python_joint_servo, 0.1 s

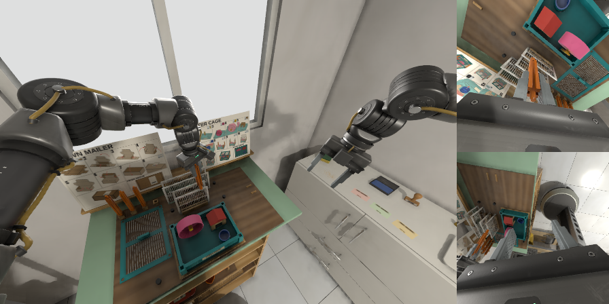R joints 124 57 -113 115 -72 28 16, 461 -325 1247, 0 31 -95, -71 -68 -22, 70. L joints 106 9 -115 81 -67 15 30, 603 103 1143, 9 -3 -100, -73 67 -8, 18. Torso joints 912. Base. Camera 136 -5 1620, 78 -4 -63, -6 -100 0
right.servo_j([2.157, 0.996, -1.973, 2.003, -1.250, 0.491, 0.274])
right.gripper.move(0.070)
left.servo_j([1.846, 0.162, -2.009, 1.405, -1.172, 0.259, 0.516])
left.gripper.move(0.018)
torso.move(0.912)
base.move(0.000, 0.000, 0.000)

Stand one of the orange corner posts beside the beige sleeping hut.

right.servo_j([2.157, 0.997, -1.973, 2.003, -1.250, 0.491, 0.273])
left.servo_j([1.782, 0.054, -2.031, 1.365, -1.111, 0.210, 0.403])
left.gripper.move(0.000)
